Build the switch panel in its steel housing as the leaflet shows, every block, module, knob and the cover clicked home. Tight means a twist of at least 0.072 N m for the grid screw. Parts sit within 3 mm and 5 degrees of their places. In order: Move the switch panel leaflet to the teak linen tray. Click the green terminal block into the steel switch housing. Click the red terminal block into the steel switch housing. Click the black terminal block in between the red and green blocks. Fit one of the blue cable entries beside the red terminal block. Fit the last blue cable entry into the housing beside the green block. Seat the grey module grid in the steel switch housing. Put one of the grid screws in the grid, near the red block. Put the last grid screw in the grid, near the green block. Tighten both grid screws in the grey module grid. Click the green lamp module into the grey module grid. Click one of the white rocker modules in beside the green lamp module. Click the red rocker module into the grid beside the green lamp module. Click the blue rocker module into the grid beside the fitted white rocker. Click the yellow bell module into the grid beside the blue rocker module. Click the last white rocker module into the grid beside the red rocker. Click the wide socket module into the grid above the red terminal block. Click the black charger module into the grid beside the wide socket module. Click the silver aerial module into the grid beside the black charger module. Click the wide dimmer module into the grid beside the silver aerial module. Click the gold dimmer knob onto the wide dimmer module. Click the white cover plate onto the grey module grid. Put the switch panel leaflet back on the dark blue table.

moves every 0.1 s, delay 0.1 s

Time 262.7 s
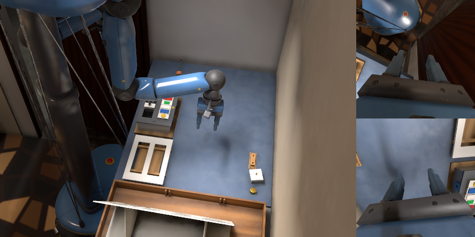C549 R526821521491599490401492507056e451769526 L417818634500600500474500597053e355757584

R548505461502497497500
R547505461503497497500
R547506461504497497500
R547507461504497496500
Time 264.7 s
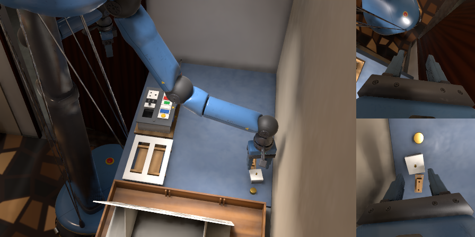C549 R570833483500600500400500496056e496757510 L417818634500600500474500597053e355757584

R500519498
R500513500
R500508500
R501504500
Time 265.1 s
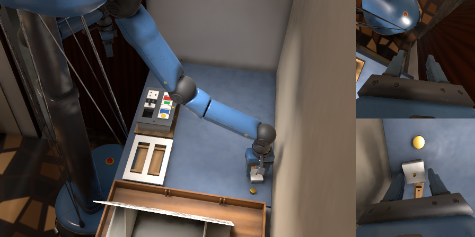C549 R569841482500600501400500495056e499756508 L417818634500600500474500597053e355757584

hold
R500501500
R500501500500500500479
hold
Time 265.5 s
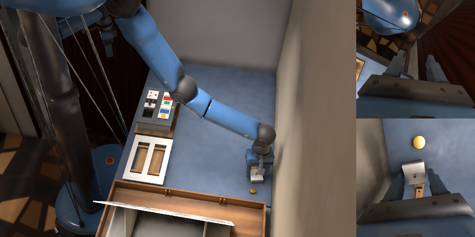C549 R569841482500600500400500495056e499755508 L417818634500600500474500597053e355757584

hold
hold
hold
hold
R500489499
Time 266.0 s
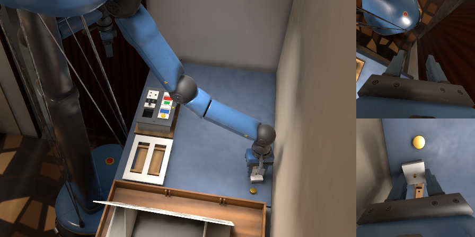C549 R569841482500600500400500495044e499755508 L417818634500600500474500597053e355757584

R499477500
R493476506499500501500
R484481514498501502500
R472484525497502502500
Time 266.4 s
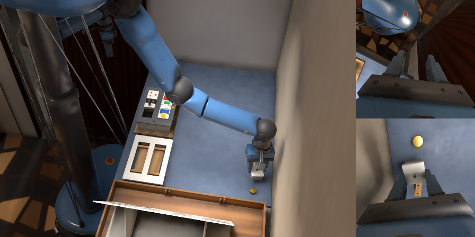C549 R569835482500600500400500495044e495758510 L418818634500600500474500597053e355757584

R462486533496503503500
R457488537495503504500
R455489538495503504500
R455491538495503504500
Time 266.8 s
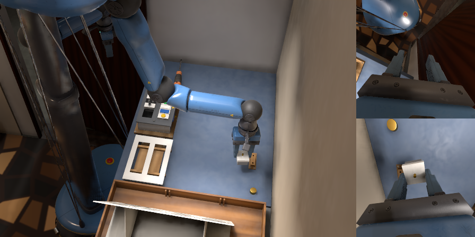C549 R553826496496600493400496499044e478766519 L417818634500600500474500597053e355757584

R455491537496503504500
R455492536496503503500
R454493536497503503500
R452493536497503502500
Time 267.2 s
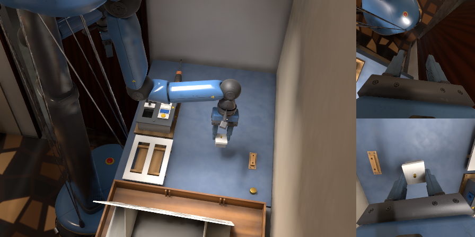C549 R534821512492599487400492504044e459769525 L417818634500600500474500597053e355757584

R451493535498503501500
R451494533500503501500
R450495532501503500500
R449496531502504499500
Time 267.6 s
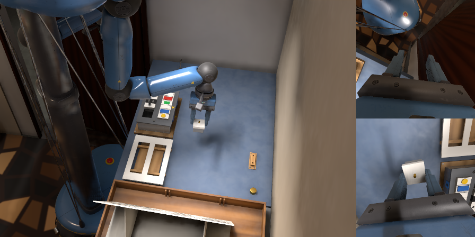C549 R513818528490598484401491508044e441768523 L417818634500600500474500597053e355757584

R447497528503504498500
R447498526505503497500
R448499524506503497500
R453500521507502497500
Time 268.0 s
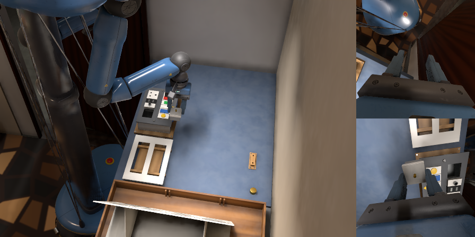C549 R491816541493599487401495513044e425762509 L417818634500600500474500597053e355757584

R458502518507502497500
R462504516506502497500
R466508514505502498500
R474512511504502499500
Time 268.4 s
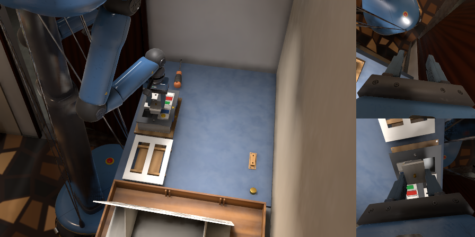C549 R474815548498600495401499516044e427755486 L417818634500600500474500597053e355757584

R486515506
R494514502501500500500
hold
hold
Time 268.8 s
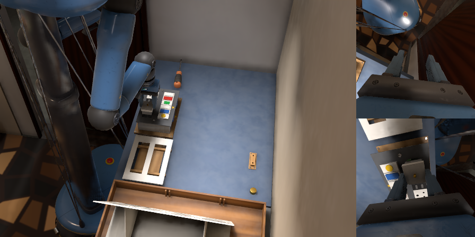C549 R465821552500600500402500518044e436753478 L418818634500600500474500597053e355757584

R500501500
hold
hold
R500502500
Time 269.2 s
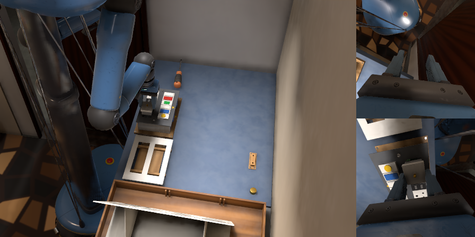C549 R465821552500600500402500518044e436753478 L417818634500600500474500597053e355757584

R500503500
R500504500
R500505500
R500505501
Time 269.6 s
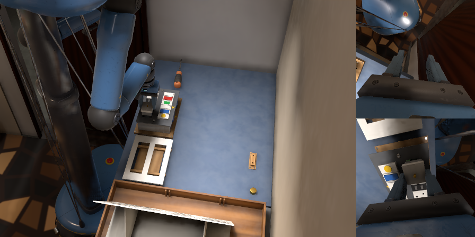C549 R465822552500600500402500518044e436754478 L417818634500600500474500597053e355757584

R500505501
R500505500500501500500
R500505500
R500506500
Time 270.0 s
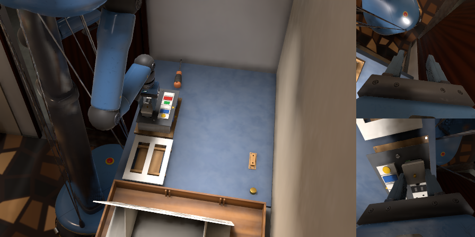C549 R465824552500600500402500518044e437754479 L417818634500600500474500597053e355757584

R500506500
R500506500
R500506500
R500506500
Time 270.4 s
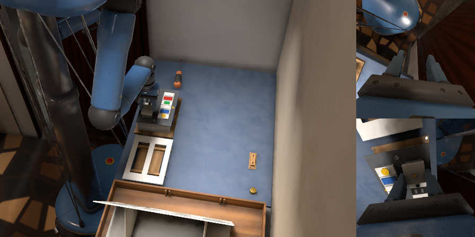C549 R465826552500600500402500519044e437754479 L417818634500600500474500597053e355757584

R500506500
R500506500
R500506500
R500506500
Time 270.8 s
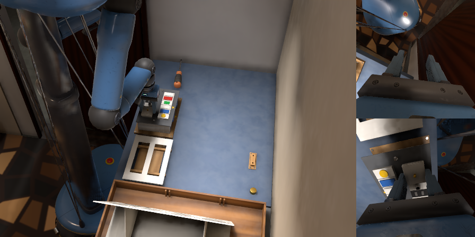C549 R465828552500600500402500519044e437754479 L417818634500600500474500597053e355757584

R500506500
R500506500
R500508500
R500511500
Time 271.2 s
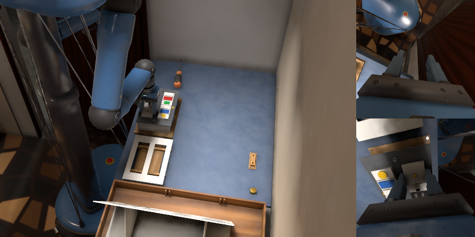C549 R465829552500600500402500519044e437754480 L417818634500600500474500597053e355756584

R500512500
R500501500
hold
hold
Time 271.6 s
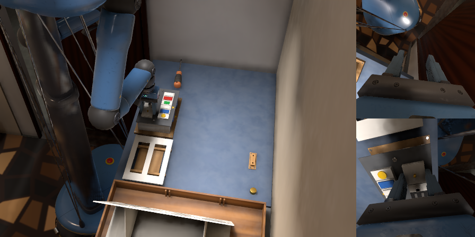C549 R465830552500600500402500519044e437754480 L417818634500600500474500597053e355757584

hold
hold
hold
R500502500500500500510
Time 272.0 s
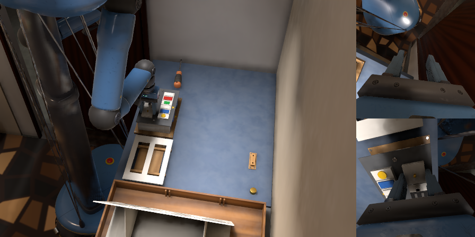C549 R465830552500600500402500519044e437754480 L417818634500600500474500597053e355757584

R500503500500500500509
hold
hold
hold
hold
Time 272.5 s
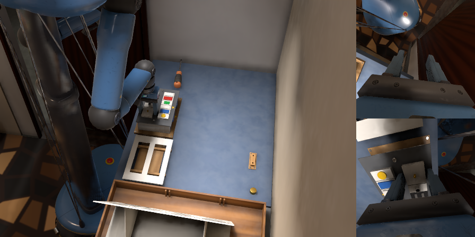C549 R465830552500600500402500519053e437754480 L417818634500600500474500597053e355757584

hold
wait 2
R502493499500501500500
R505484497499504501482
R512484493497510502500
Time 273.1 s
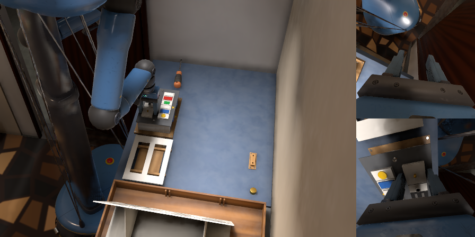C549 R465830552500600500402500519053e436754480 L417818634500600500474500597053e355757584

R520488490495516503500
R527492488494520503500
R530494485493523503500
R533496483492525503500
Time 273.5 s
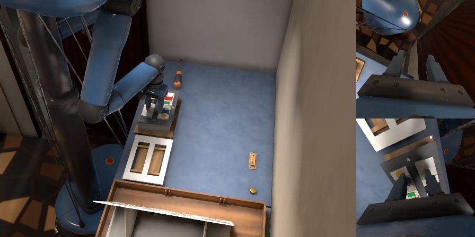C549 R472823549496600496407498536043e425756491 L417818634500600500474500597053e355757584

R535497482491525502500
R535499481491525501500
R535500480491526501500
R534501479491526499500
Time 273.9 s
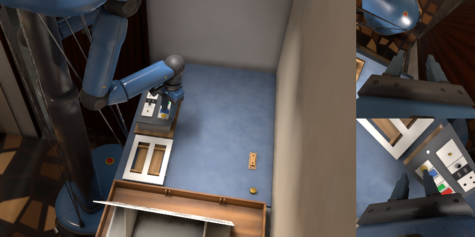C549 R486821541489599487427500568035e425762509 L417818634500600500474500597053e355757584

R534501478491526498500
R533502477492526497500
R533503477493525496500
R532503476493525495500
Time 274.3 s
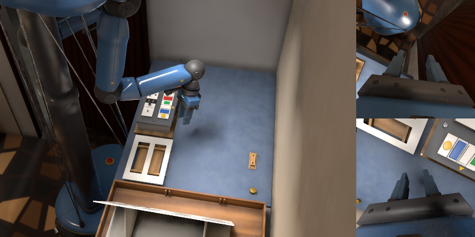C549 R501820532483597481459510591035e436767520 L417818634500600500474500597053e355757584

R532504475494526494500
R531504473495526493500
R530504473495525493500
R529505473496525493500
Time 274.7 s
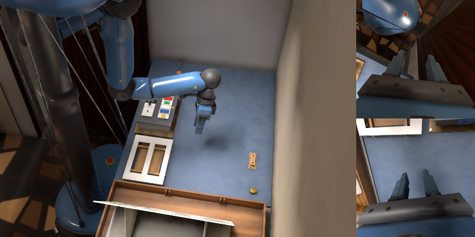C549 R516822519482596480503521598035e447769525 L417818634500600500474500597053e355757584

R529505472496526493500
R528505471497526493500
R528505471498525492500
R527505471499525492500
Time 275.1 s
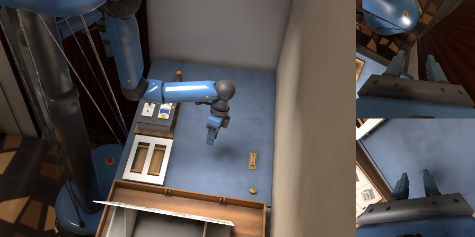C549 R528823506484597482542523588035e458769525 L417818634500600500474500597053e355757584

R527505470499525493500
R526506470500525493500
R526506470501525493500
R526506470501525493500
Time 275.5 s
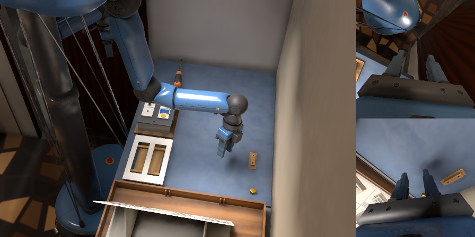C549 R540825493489598486575518564035e470768522 L417818634500600500474500597053e355757584

R526506470502525494500
R525506470502525494500
R526506469502525494500
R526507470503525495500
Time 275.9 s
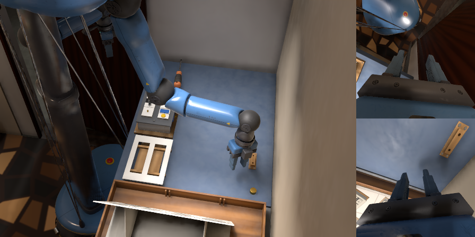C549 R551828479493600493595508531035e482764514 L417818634500600500474500597053e355757584

R525508471503525496500
R522510474502522496500
R519511478502518497500
R512513487501512498500
